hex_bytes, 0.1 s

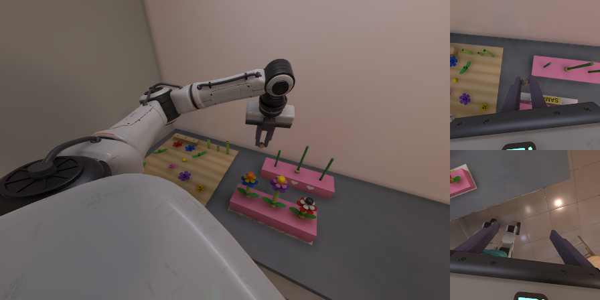R 384 211 -91, 0 100 0, 63 0 -78, 128. L 134 346 460, 6 94 33, 98 0 -18, 20. Base. Head 51 40. Camera 550, 0 64 77, 100 0 0

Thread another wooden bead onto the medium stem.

8008008008008008000008239297B47FD7FB812FF5800800800800800
